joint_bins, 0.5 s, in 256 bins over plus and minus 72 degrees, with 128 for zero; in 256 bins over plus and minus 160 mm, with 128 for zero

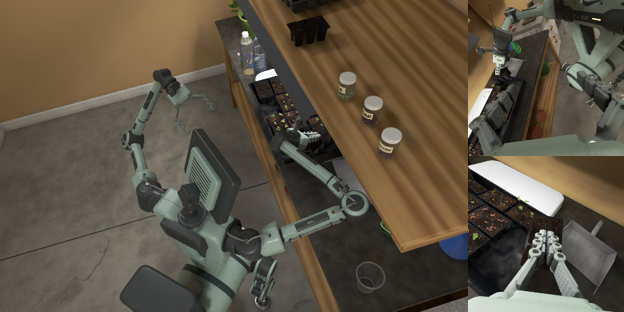R joints 106 48 -89 121 -130 96 87, 622 -214 198, 78 -28 -57, -34 -94 -1, 2. L joints 74 55 -27 99 -40 103 -55, 412 181 320, -24 -81 -53, -87 42 -25, 116. Torso joints 272. Camera -306 -531 1301, 49 40 -77, 50 -86 -12

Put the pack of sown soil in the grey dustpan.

125 133 121 109 124 134 136 0 128 128 128 128 128 128 128 255 128
